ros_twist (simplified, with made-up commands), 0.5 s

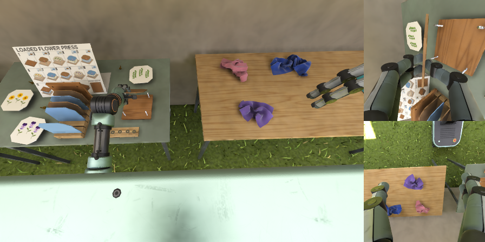R 278 -351 564, 0 0 -100, 0 100 0, 126, tips 0 -75 146, 12 74 147, -12 74 147. L 582 263 204, 75 -1 -67, -67 1 -75, 0, tips 0 8 145, 12 -8 146, -12 -8 146. Base. Camera 115 -1 803, 45 -1 -89, -3 -100 0

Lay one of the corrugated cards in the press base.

right_twist: {linear: {x: 0.000, y: -0.001, z: 0.000}, angular: {x: 0.00, y: 0.00, z: 0.00}}
right_gripper: {position: 0.126}
right_thumb: {thumb_x: 0.000, thumb_y: 0.000, thumb_z: 0.000}
right_index: {index_x: 0.000, index_y: 0.000, index_z: 0.000}
right_middle: {middle_x: 0.000, middle_y: 0.000, middle_z: 0.000}
left_twist: {linear: {x: 0.005, y: 0.006, z: -0.140}, angular: {x: 0.02, y: 0.00, z: 0.02}}
left_gripper: {position: 0.000}
left_thumb: {thumb_x: 0.000, thumb_y: 0.000, thumb_z: 0.000}
left_index: {index_x: 0.000, index_y: 0.000, index_z: 0.000}
left_middle: {middle_x: 0.000, middle_y: 0.000, middle_z: 0.000}
cmd_vel: {linear: {x: 0.000, y: 0.000}, angular: {z: 0.000}}
